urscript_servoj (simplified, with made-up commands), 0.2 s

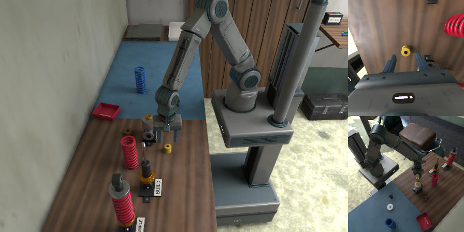R joints -11 27 24 118 -18 37 138, 434 224 876, 1 0 -100, 100 -1 1, 54. Torso joints 483. Base. Camera 475 986 1662, -7 -75 -65, -100 9 0
servoj([-0.1975, 0.4793, 0.4154, 2.0650, -0.3173, 0.6518, 2.4036])
rq_move(130)
set_torso([0.483])
set_base([0.000, 0.000, 0.0000])

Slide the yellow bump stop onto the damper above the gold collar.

servoj([-0.2113, 0.4937, 0.4022, 2.0662, -0.3302, 0.6433, 2.4148])
